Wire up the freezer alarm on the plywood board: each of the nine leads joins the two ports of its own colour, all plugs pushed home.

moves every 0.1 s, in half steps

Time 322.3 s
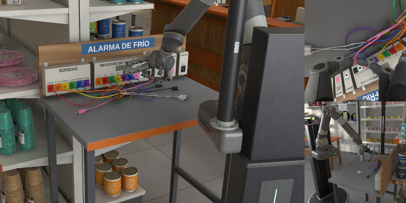C521 R502645702469585543406467497008t500483657i530626656m500514660r470626655e575516627

R497512539499468505500e558530570
R494514534499468505500e565538573
R494514534499468505500
R494518536499468505500e585566584
R490522538499462505500e585584589
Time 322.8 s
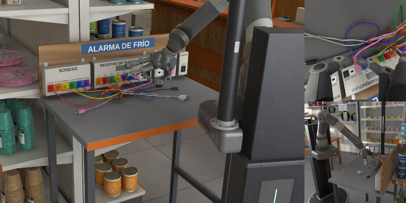C521 R500649712455584530412464469008t500483657i530626656m500514660r470626655e594528648

R486524536498462504500e577594582
R490518529496472505500e555578561
R494512517498482504500e533552536
R498506508499490503500e516526516
hold
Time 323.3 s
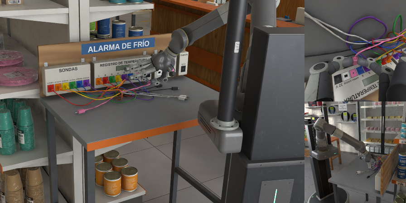C521 R497654718447583517423461450008t500483657i530626656m500514660r470626655e606545662

hold
hold
R490500515503500501500
R480500533504500502500
R473502544505498504500
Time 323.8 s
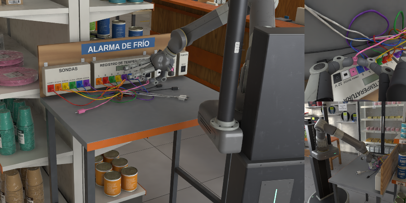C521 R495654721446582518423461449008t500483657i530626656m500514660r470626655e604547663

R473502549508498505500
R474500543
R478500537504500502500
R484502528
R489500521
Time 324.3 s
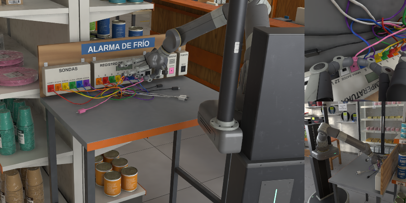C521 R488654732444580521425461447008t500483657i530626656m500514660r470626655e600554669

R492498514
R494498513
R492500514
R491500517
R488498519
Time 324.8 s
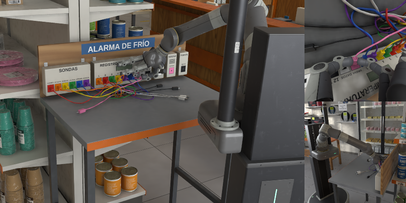C521 R486654736444580521425461447008t500483657i530626656m500514660r470626655e598557670

R486500520
R487498522
R486500523
R486498520r500499501
Rr500498502
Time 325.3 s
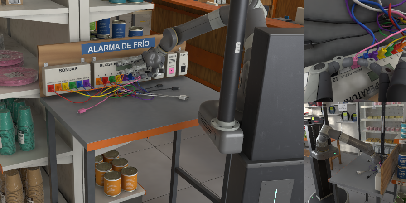C521 R485654738443580521425461446008t500483657i530626656m500514660r470627655e597559671

hold
Rr500499500
Rt500517490m500472482r500502498
R488498519t500506497m500489495r500501500
R489498516t500499500m500500501r500498502
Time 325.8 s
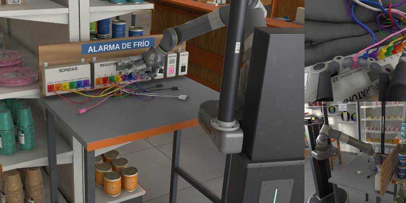C521 R485654738443580521425461446009t500483657i530626656m500515660r470628654e597559671

R490498515t500498500m500501500r500499501
R493500509t500496500m500502500r500501499
R496500505t500495500m500503499
R497498499t500494500m500506499r500498501
R500496496t500497501i500499501r500497502
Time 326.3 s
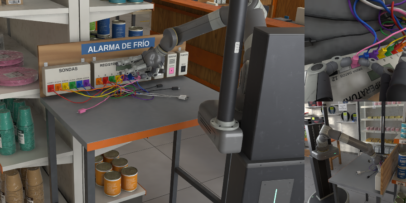C521 R484654738442579521427461444019t500477657i530626656m500519660r470627655e598559672

R504492491m500503500
R511484484497504499500r500497503
R517472474m500499500r500497502
R526460461499506498500r500505496
R536456455500510496500r500504496e519432454
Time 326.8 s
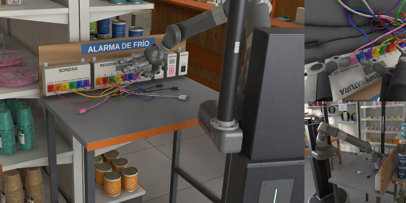C521 R488648732443579522425461447023t500476658i530625656m500522660r470621660e601550666

R549470453499520491500e508422444
R558488456500530488500e485414432
R559496458502534487500e459410420
R561498457501536486500e438412411
R563498458498538485500
